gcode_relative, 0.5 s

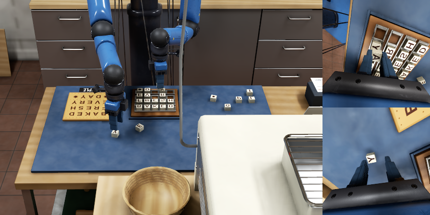R 627 -104 66, -1 0 -100, -94 33 1, 44. L 370 68 81, 0 0 -100, 99 14 0, 23. Base. Camera 2104 35 1203, -81 2 -58, 2 100 1

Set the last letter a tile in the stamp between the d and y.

T1 G91 G1 X9.6 Y-6.5 Z-1.0 A0.4 B-0.2 C2.3 S43.8
T2 G91 G1 X-4.4 Y-15.6 Z-0.9 A0.4 B0.0 C-6.1 S0.3
